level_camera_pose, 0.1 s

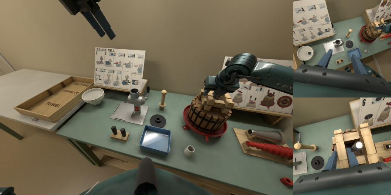R 322 302 397, 14 87 47, 97 -2 -25, 32. L -137 42 388, 35 87 35, 70 0 -71, 60. Base. Head 0 40. Camera 564, 0 64 77, 100 0 0
R581575349514587547597498475032 L466510347535587535570500429060 B500500500 E500500

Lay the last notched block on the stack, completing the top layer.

R581575349514587547597498475038 E499500
